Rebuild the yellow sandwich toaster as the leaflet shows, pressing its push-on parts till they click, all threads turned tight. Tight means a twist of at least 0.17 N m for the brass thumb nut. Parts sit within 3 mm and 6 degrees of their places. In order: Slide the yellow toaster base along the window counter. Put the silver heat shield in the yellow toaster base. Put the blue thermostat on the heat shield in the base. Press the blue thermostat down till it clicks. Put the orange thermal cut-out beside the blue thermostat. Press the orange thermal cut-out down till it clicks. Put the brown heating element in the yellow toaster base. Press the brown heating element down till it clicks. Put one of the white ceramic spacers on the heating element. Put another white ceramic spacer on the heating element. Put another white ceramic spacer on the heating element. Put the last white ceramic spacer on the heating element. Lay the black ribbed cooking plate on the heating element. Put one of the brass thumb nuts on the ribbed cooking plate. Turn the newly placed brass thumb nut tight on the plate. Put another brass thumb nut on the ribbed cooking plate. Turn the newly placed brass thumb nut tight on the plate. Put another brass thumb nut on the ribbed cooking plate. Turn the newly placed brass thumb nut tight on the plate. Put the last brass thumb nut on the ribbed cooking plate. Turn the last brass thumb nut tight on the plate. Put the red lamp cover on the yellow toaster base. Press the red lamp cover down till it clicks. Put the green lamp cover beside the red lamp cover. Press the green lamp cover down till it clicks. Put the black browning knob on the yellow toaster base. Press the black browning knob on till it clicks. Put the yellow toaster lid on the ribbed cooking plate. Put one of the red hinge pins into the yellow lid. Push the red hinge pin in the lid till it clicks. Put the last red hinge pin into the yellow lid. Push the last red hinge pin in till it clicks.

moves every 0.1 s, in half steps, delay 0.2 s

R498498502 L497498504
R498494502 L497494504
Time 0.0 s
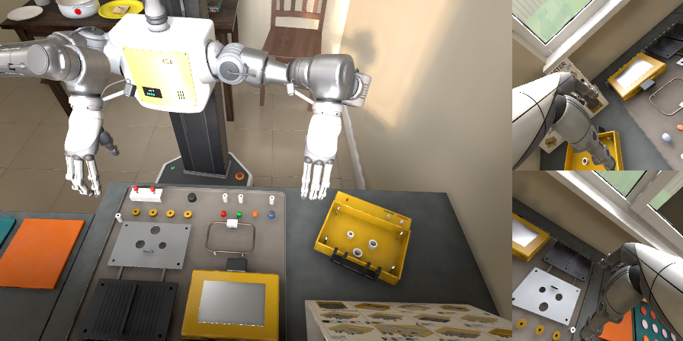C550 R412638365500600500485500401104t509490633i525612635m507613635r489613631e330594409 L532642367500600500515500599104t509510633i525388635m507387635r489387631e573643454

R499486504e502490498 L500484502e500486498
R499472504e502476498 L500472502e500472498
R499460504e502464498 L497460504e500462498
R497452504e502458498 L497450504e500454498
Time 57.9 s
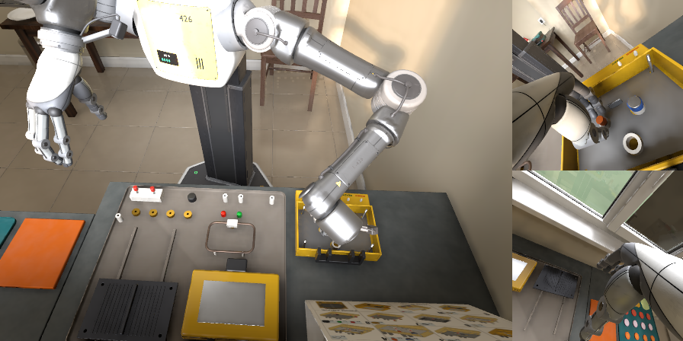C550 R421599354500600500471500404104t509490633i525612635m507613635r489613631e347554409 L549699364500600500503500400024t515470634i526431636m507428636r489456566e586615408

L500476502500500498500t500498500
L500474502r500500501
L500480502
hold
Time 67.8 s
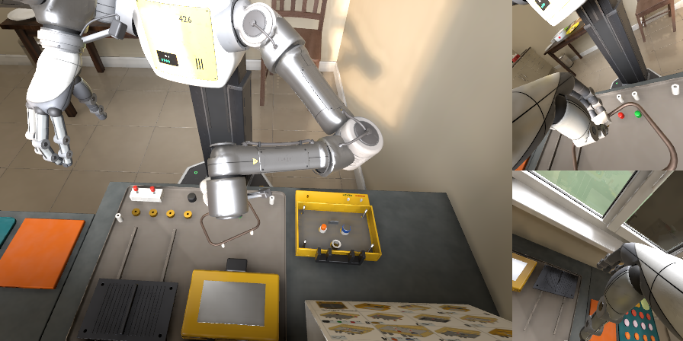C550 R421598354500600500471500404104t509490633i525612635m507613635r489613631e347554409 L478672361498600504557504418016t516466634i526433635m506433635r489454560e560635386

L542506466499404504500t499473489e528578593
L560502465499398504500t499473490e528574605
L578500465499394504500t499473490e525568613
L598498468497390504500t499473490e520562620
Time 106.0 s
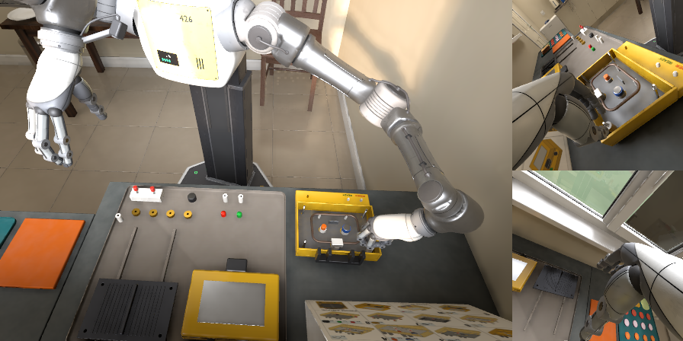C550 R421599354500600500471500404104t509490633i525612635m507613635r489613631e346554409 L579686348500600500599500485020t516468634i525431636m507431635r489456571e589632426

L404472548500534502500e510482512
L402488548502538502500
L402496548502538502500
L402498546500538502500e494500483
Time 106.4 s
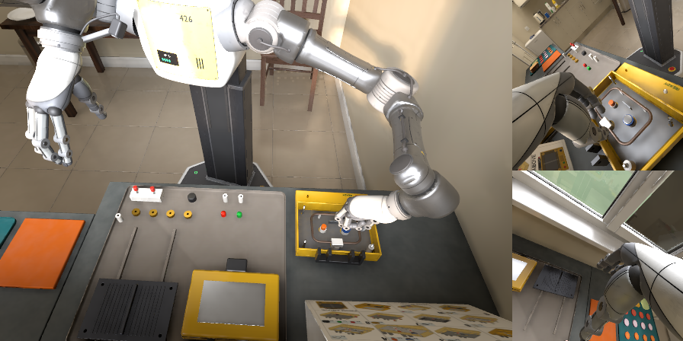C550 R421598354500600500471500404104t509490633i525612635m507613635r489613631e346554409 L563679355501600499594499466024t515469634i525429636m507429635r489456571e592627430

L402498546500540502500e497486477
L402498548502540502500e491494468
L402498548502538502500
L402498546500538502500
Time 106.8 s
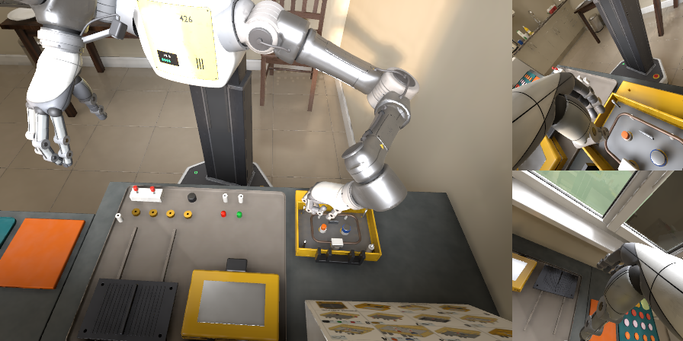C550 R421598354500600500471500404104t509490633i525612635m507613635r489613631e347554409 L543678365501600499581499441025t515470634i525429636m507429635r489456571e592626427

L402498546500538502500e473520451
L402498546502538502500e473508441
L402500548502538500500
L400502547500540502500e451530434
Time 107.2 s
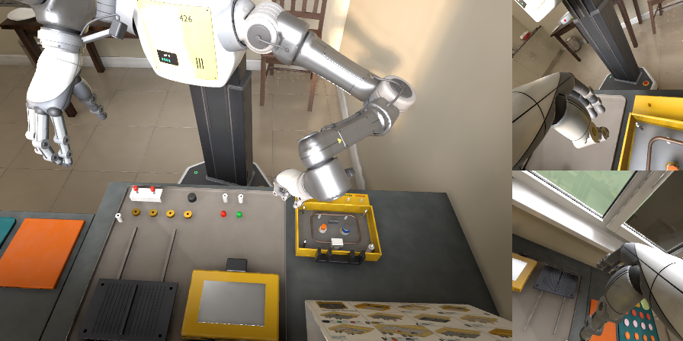C550 R421599354500600500471500404104t509490633i525612635m507613635r489613631e347554409 L522678375501600499561499420025t515470634i526429636m507429635r489456571e588628420

L400510547500538502500e444530431
L404526544502534502500e437542438
L411540541502530502500e436540444
L437546531500520502500e453532465
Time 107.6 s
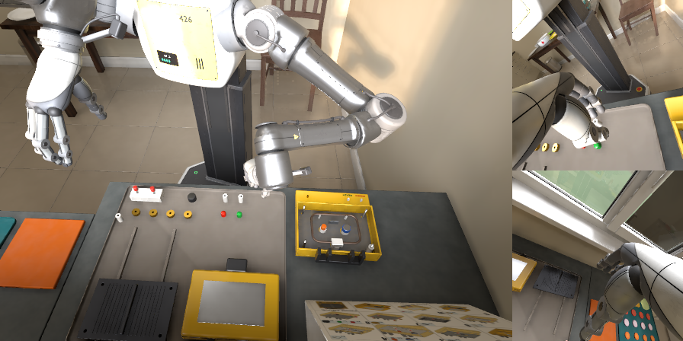C550 R421598354500600500471500404104t509490633i525612635m507613635r489613631e347554409 L501680385501600499535499406025t515470634i526429636m507429635r489456571e578633406

L467546517500510502500
L489530508
hold
hold
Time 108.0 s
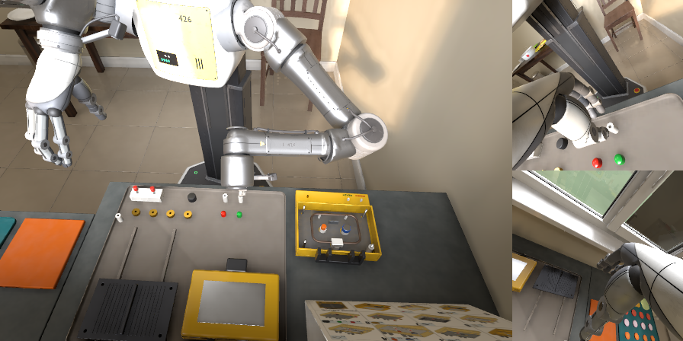C550 R421599354500600500471500404104t509490633i525612635m507613635r489613631e347554409 L488689391500600500520500402025t515470634i525429636m507429635r489456571e568641399

L498498502
hold
hold
L497518504
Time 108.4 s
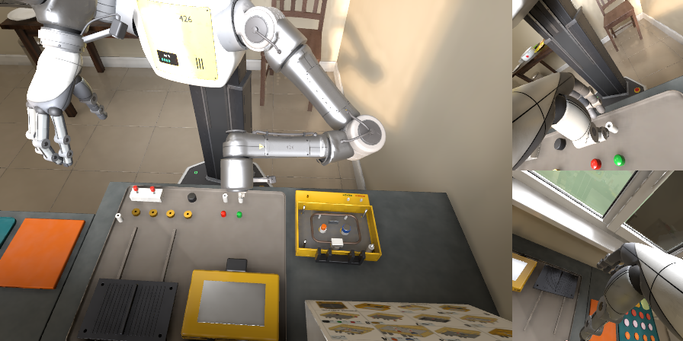C550 R421598354500600500471500404104t509490633i525612635m507613635r489613631e347554409 L487691391500600500520500402025t515470634i525429636m507429635r489456571e568642399

L497540504
L498546502498500498500
L498538502
L498520502
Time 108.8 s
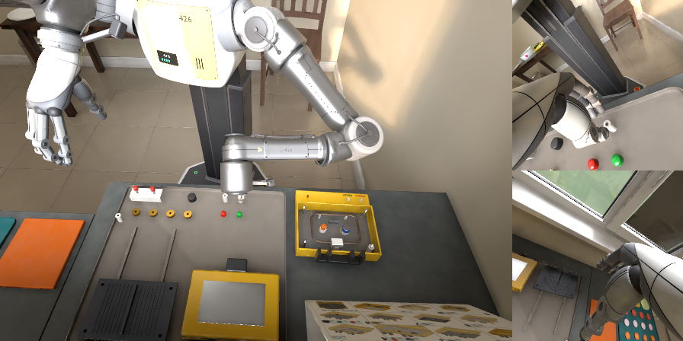C550 R421598354500600500471500404104t509490633i525612635m507613635r489613631e347554409 L487697391500600500520500402025t515470634i525429636m507429635r489456571e566645400

L499506504
hold
Lt500497500i500503500m500502500
Lt501494500i500506500m500505500
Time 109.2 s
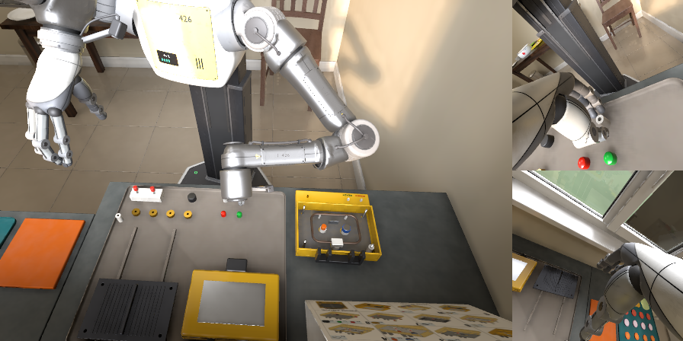C550 R421599354500600500471500404104t509490633i525612635m507613635r489613631e347554409 L487701391501600500520499402025t515470634i525429636m507429635r489456571e566647401

Li500506500m500505500
Lt501495500i500506500m500505500
Lt501496500i500506500m500505500
Lt501496500i500506500m500505500
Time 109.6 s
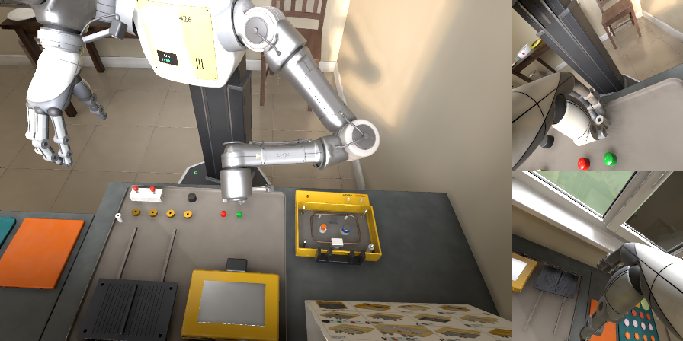C550 R421599354500600500471500404104t509490633i525612635m507613635r489613631e347554409 L487701391501600499520499402015t516465634i526434636m507433635r489456571e566647401

Lt500500499i500501499m500505500
Lm500505500
Lm500505500
Lt500497499i499503499m500501499
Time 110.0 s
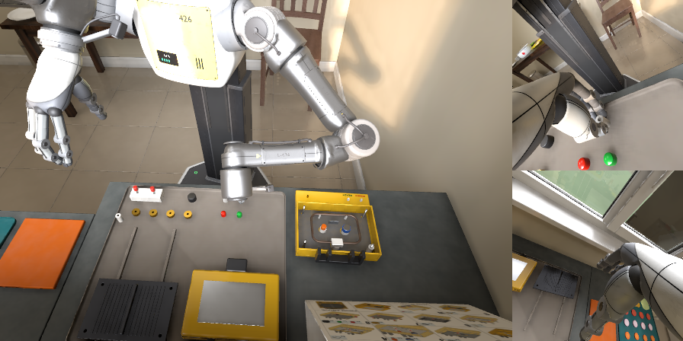C550 R421598354500600500471500404104t509490633i525612635m507613635r489613631e347554409 L487701391501600499520499402009t516463635i526438636m507438636r489456571e566647401

Lt501492498i499505499m500501498r500500499
Lt501490498m500502498r500500497
L498496502t501491498
L498482502t500492499i499505499r500500497
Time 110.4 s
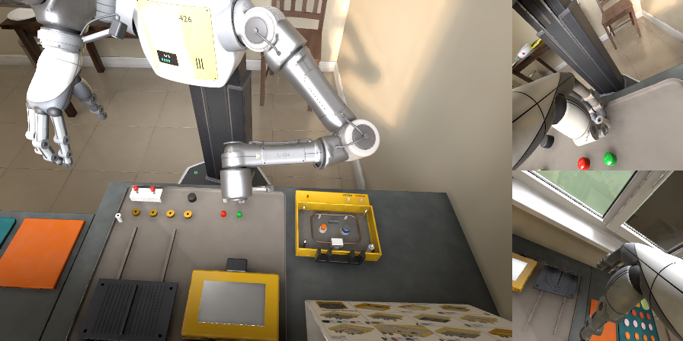C550 R421599354500600500471500404104t509490633i525612635m507613635r489613631e347554409 L487701391501600499520499402008t516464634i526438635m507440635r489456571e566647401

L500466502t500493498r500500497
L500458502t500493498r500500497
L500460502
L500474502t500493498i499505498r500499497
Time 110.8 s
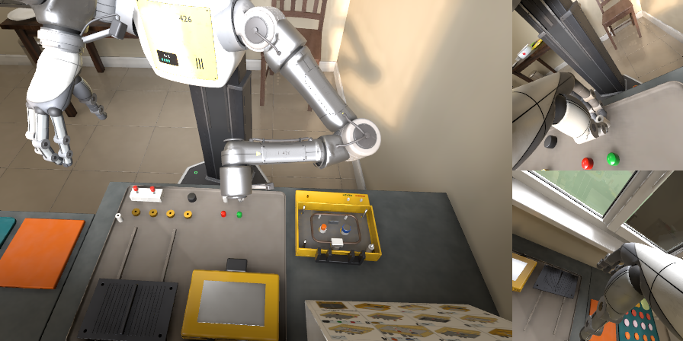C550 R421599354500600500471500404104t509490633i525612635m507613635r489613631e347554409 L487696391501600499520499402007t516462634i526438636m507440635r489456566e567644400

Lt500492498
hold
Lt500493498r500499498
L500494502
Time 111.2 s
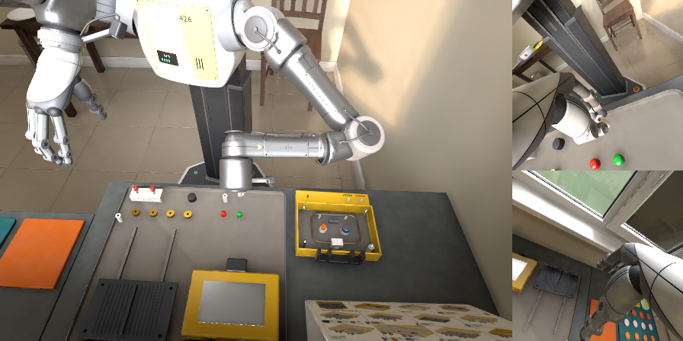C550 R421599354500600500471500404104t509490633i525612635m507613635r489613631e347554409 L487692391501600499520499402007t516462634i526438636m507440635r489455563e567642399

L504476501
L514454498
L544442490
L573442485t500492497i499505498r500499499
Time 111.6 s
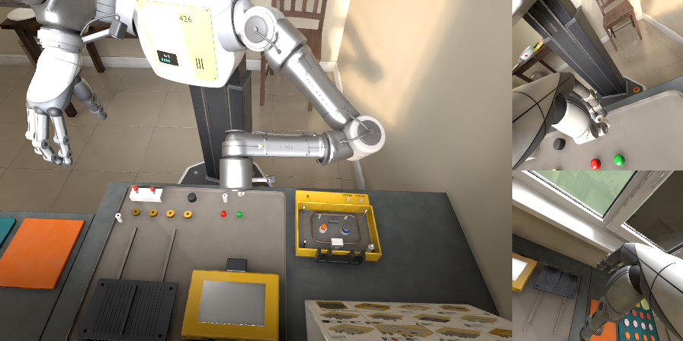C550 R421599354500600500471500404104t509490633i525612635m507613635r489613631e347554409 L487690391501600499520499402007t516462634i526438636m507440635r489454561e568641398

L594460480t500491497i499506498m500504498
L603480475t501490497
L607492474t501489497i498507498e551442548
L609498474t501489497
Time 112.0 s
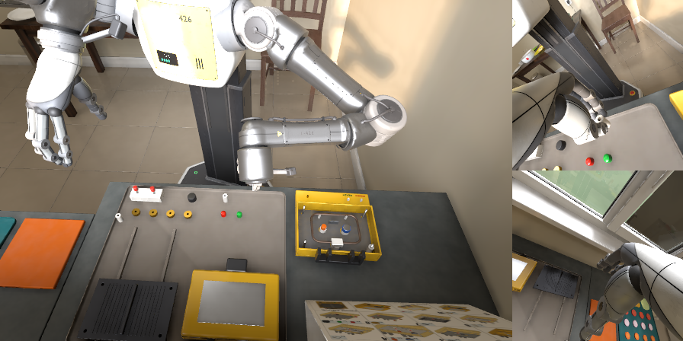C550 R421598354500600500471500404104t509490633i525612635m507613635r489613631e347554409 L504679387500600499520499402007t516462634i526438636m507440635r489454560e582623405

L607506474t500490497
L599512477t500490497
L573526485t500490497
L544534492t500490497i499507497
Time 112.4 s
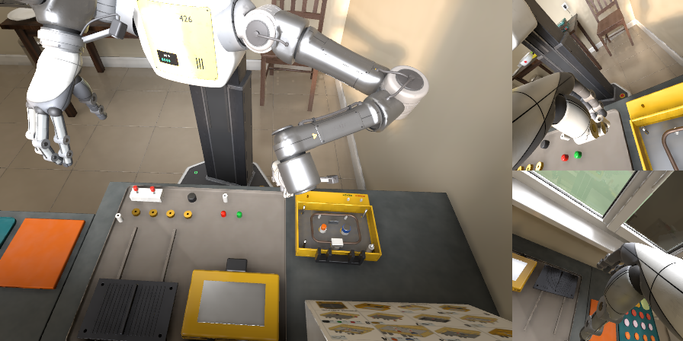C550 R421598354500600500471500404104t509490633i525612635m507613635r489613631e347554409 L527679380500600499520500402007t516462634i525438636m507440635r489453560e590611414

L519526497t500490497
Lt500490497
Lt500490497
Lt500490497
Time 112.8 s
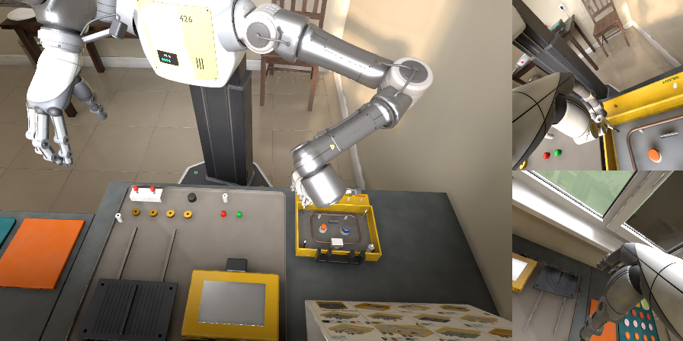C550 R421599354500600500471500404104t509490633i525612635m507613635r489613631e347554409 L536685378500600500520500402006t516462634i526439635m507440635r489453560e591612416

L499498504500500500500t500490497
L500502502t500490497
L500504502t500490497
Lt500490497
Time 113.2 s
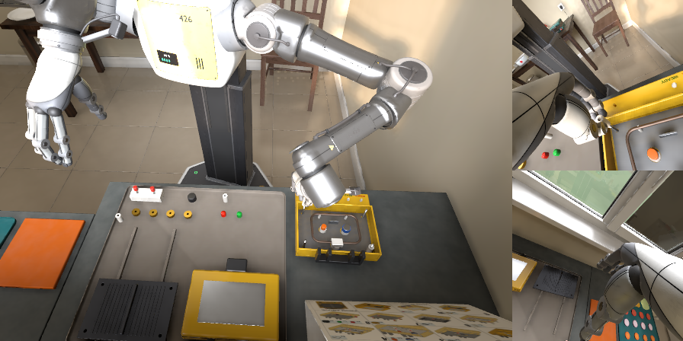C550 R421598354500600500471500404104t509490633i525612635m507613635r489613631e347554409 L536685378500600500520499402006t516462634i526439635m507440635r489453560e591612416

L497502504t500490497
L497504504t500490497
L500504502t500490497
L500504502t500490497
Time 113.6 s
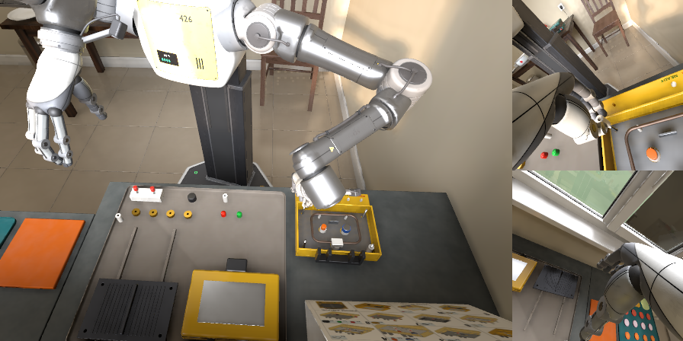C550 R421599354500600500471500404104t509490633i525612635m507613635r489613631e347554409 L536686378500600500520500402006t516462634i526439635m507440635r489453560e590613416

L500504502t500490497
Lt500490497
Lt500490497
Lt500490497
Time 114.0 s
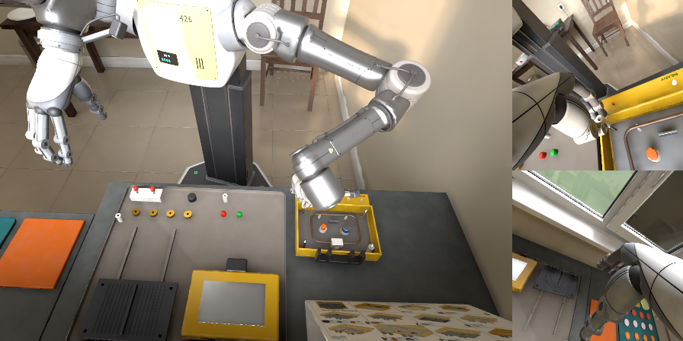C550 R421599354500600500471500404104t509490633i525612635m507613635r489613631e347554409 L536687378500600500520500402006t516462634i526439635m507440635r489453560e590614416

Lt500490497
L500500502t500490497
L500508502t500490497
L497516504t500490497
L497520504t500490497
L498520502t500492498i499505498m499503499
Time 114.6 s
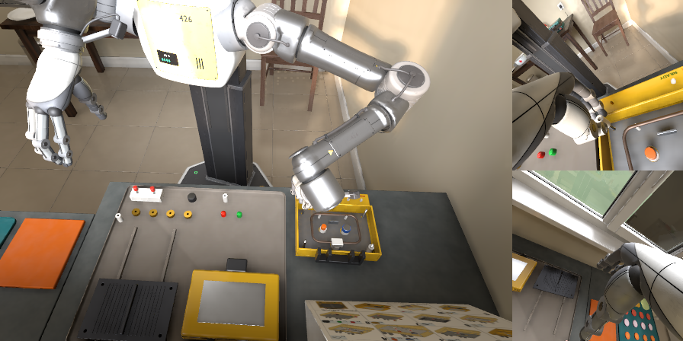C550 R421598354500600500471500404104t509490633i525612635m507613635r489613631e347554409 L536690378500600500520500402006t516462634i526439635m507440635r489453560e590616416

L500512502t500497500i500502500m500501500
Lt500501500i500499500m500499500
hold
Lm500499499
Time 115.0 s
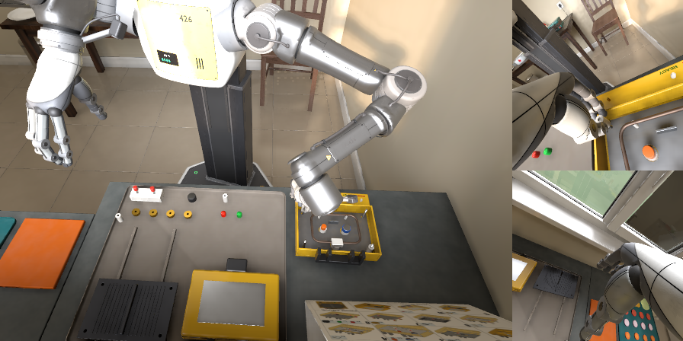C550 R421599354500600500471500404104t509490633i525612635m507613635r489613631e347554409 L536693378500600500520500402008t516463635i526438636m507440635r489453560e589618416

Lt500501500i500499500m500499500
Lt500503500i500497500m500496500
Lt499506500i500493500m500491500r500501503
Lt499504500i499495500m500493500r500501506
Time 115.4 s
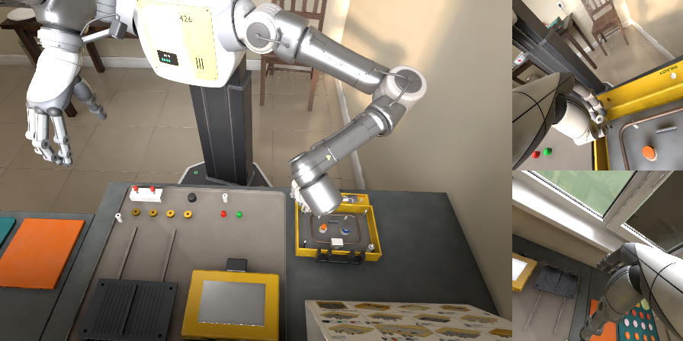C550 R421598354500600500471500404104t509490633i525612635m507613635r489613631e347554409 L536693378500600500520500402012t516465634i526436635m507438635r489453560e590618416

Lt500501500r500501506
Lr500501506
Li500499500r500502505
hold
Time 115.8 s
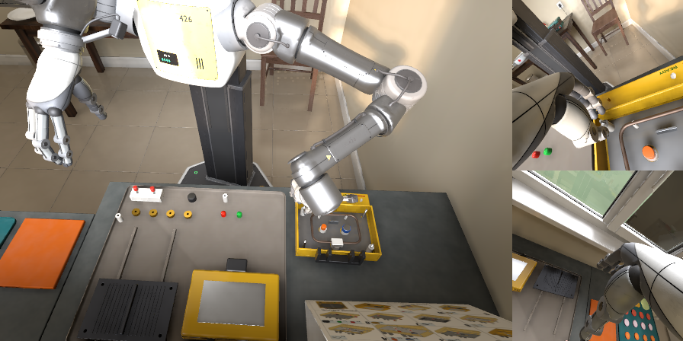C550 R421598354500600500471500404104t509490633i525612635m507613635r489613631e347554409 L536693378500600500520500402021t515469634i525432635m507431635r489455566e590618416

Lr500501502
hold
L497494504
L495478503
L489458504
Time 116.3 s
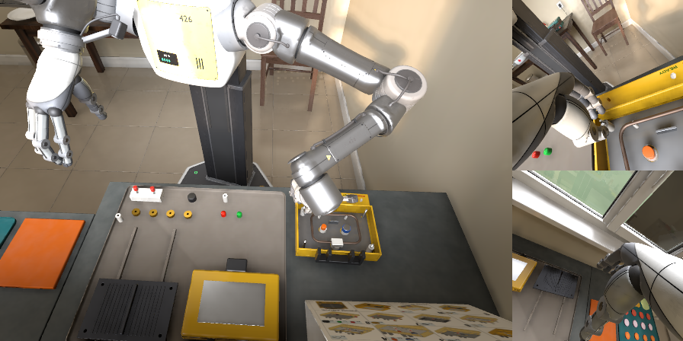C550 R421599354500600500471500404104t509490633i525612635m507613635r489613631e347554409 L536693378500600500520500402021t515468634i525431635m507431635r489457571e590618416

L466444509500498500500
L439442515500496500500t500502500i500498500m500498500
L418454518500494500500
L406472522502492500500
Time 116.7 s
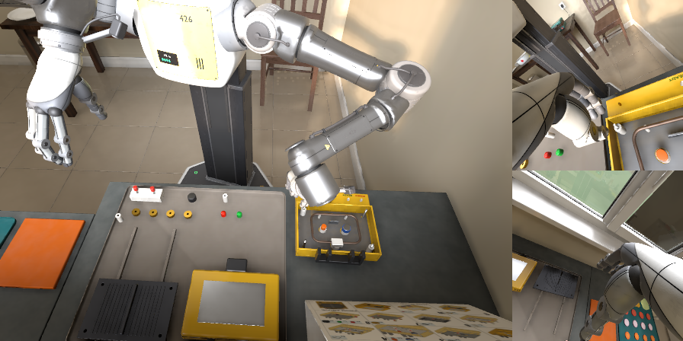C550 R421598354500600500471500404104t509490633i525612635m507613635r489613631e347554409 L529682380501600499521499402022t515468634i525430635m507431635r489457571e589614414

L401486523502492502500
L397494523500490502500
L397498525500490502500
L397500525500490502500
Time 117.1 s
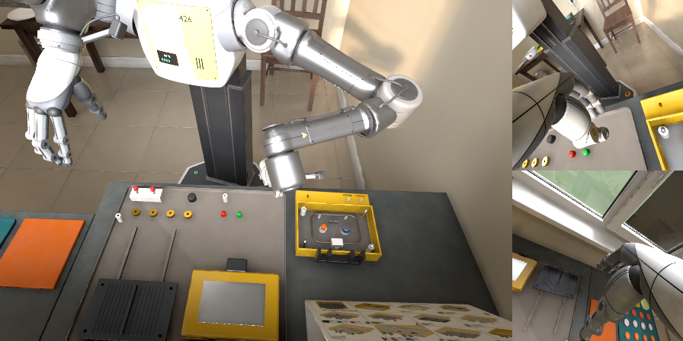C550 R421599354500600500471500404104t509490633i525612635m507613635r489613631e347554409 L511678384501600500526499404025t515470634i525429635m507429635r489457571e585619408

L397506525500490502500
L397514523500490502500
L406530520502492502500
L420544518500494502500
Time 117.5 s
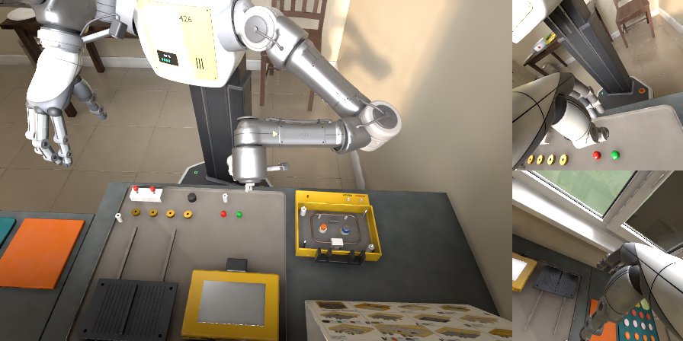C550 R421598354500600500471500404104t509490633i525612635m507613635r489613631e347554409 L489679389501600499533499406025t515470634i525429635m507429635r489457571e574631399

L447548514
L472544510500498502500
L489528504
hold
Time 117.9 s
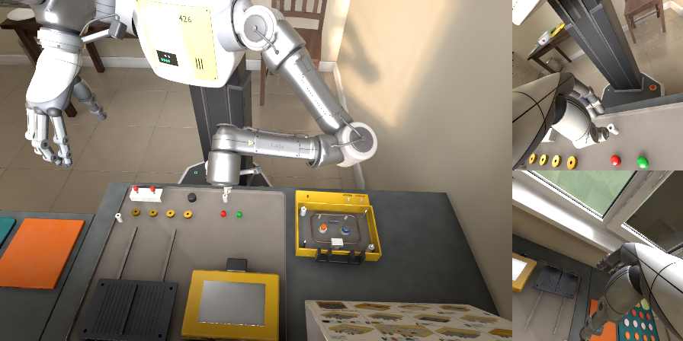C550 R421599354500600500471500404104t509490633i525612635m507613635r489613631e347554409 L475688392501600500537500407025t515470634i525429635m507429635r489457571e562644395

hold
hold
L500520502
L500540502
L500544502
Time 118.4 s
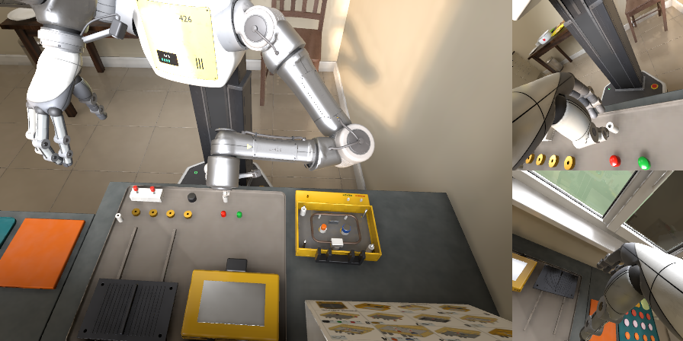C550 R421598354500600500471500404104t509490633i525612635m507613635r489613631e347554409 L474691392500600500537500407025t515470634i525429635m507429635r489457571e561647396

L500538502
L500522502498500500500
L500506502
hold
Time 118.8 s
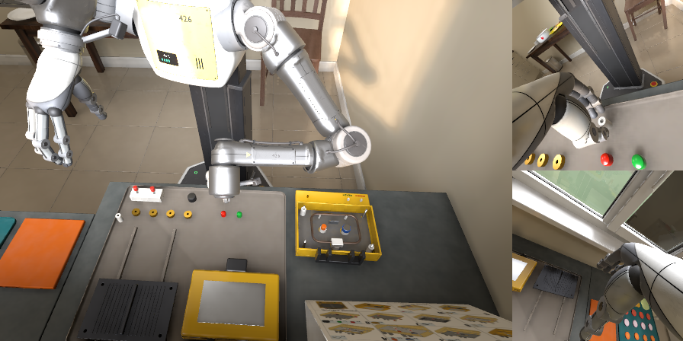C550 R421598354500600500471500404104t509490633i525612635m507613635r489613631e347554409 L475700392500600500537500407025t515470634i525429635m507429635r489457571e560650398

Lt500498500i500501500m500501500
Lt501494500i500504500m500504500
hold
Lt501495500i500505500m500505500
Lt501496500i500505500m500505500
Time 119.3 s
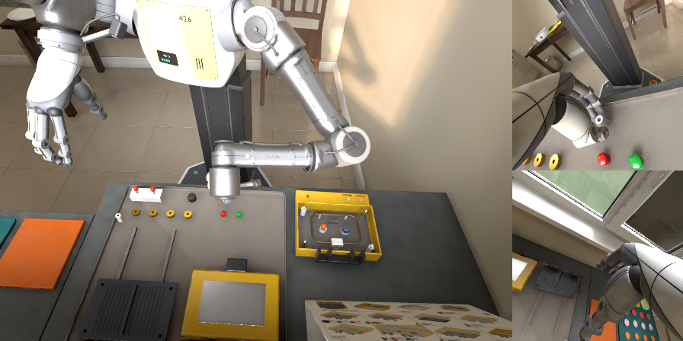C550 R421599354500600500471500404104t509490633i525612635m507613635r489613631e347554409 L475701392500600500537500407019t516466634i525431635m507431635r489457571e561650399

Lt501496500i500505500m500505500
Lt501496500i500505500m500505500
Lt500501500i500501500m500505500
Lt500497499i500502499m500501499
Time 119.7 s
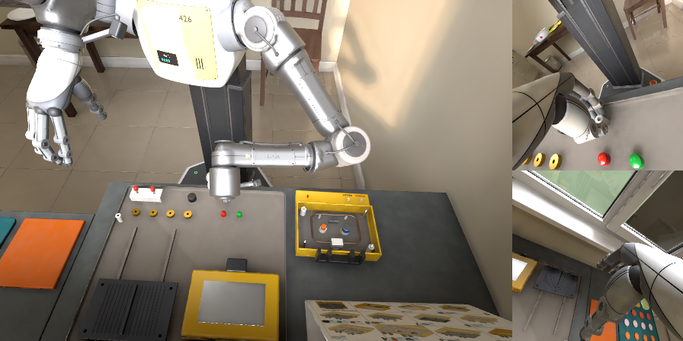C550 R421598354500600500471500404104t509490633i525612635m507613635r489613631e347554409 L475701392500600500537500407009t516462635i526436636m507437635r489457571e561650399

Lt501491497i499503498m500501498r500500498
Lt501487496i499504498m499502498r500500497
Lt501491497i499503499r500500497
L497496504t500493498i499504499r500500497
